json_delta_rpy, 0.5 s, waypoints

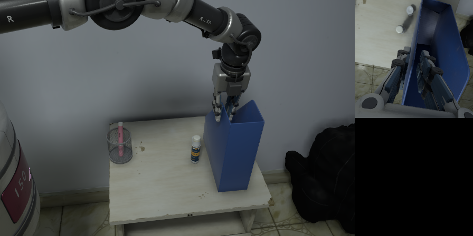R 646 250 264, 0 14 -99, 100 -1 0, 21. Camera 389 -463 872, 13 75 -65, 99 -15 3

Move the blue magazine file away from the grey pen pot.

{"arm": {"position": {"x": -0.4, "y": -2.1, "z": 16.7}, "grip": 0.22}}
